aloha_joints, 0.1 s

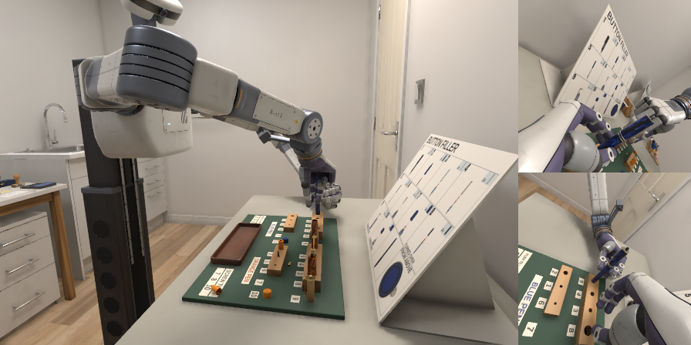R joints 89 41 -105 100 99 -39 -19, 532 -76 906, 0 0 -100, 32 95 0, 22, tips 15 28 124, 24 65 125, 6 66 125, -10 40 65, -21 39 59. L joints 68 35 -114 71 36 50 124, 546 36 887, -39 -92 0, -92 39 0, 9, tips 15 -35 125, 23 -58 125, 7 -59 125, -10 -43 56, -22 -41 51. Torso joints 695. Base. Camera 570 -825 1121, -22 96 -18, 97 22 -3
[1.183, 0.617, -1.983, 1.242, 0.628, 0.876, 2.156, 0.09, 0.015, -0.035, 0.125, 0.023, -0.058, 0.125, 0.007, -0.059, 0.125, -0.010, -0.043, 0.056, -0.022, -0.041, 0.051, 1.552, 0.721, -1.829, 1.743, 1.720, -0.683, -0.337, 0.23, 0.015, 0.028, 0.124, 0.024, 0.065, 0.125, 0.006, 0.066, 0.125, -0.010, 0.040, 0.065, -0.021, 0.039, 0.059, 0.695, 0.000, 0.000, 0.000]

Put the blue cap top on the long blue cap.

[1.183, 0.617, -1.983, 1.243, 0.628, 0.875, 2.156, 0.00, 0.018, -0.059, 0.116, 0.021, -0.045, 0.120, 0.006, -0.051, 0.122, -0.011, -0.042, 0.056, -0.021, -0.041, 0.052, 1.553, 0.721, -1.829, 1.744, 1.720, -0.683, -0.336, 0.25, 0.015, 0.027, 0.124, 0.024, 0.066, 0.125, 0.007, 0.067, 0.125, -0.010, 0.040, 0.067, -0.021, 0.039, 0.060, 0.695, 0.000, 0.000, 0.000]
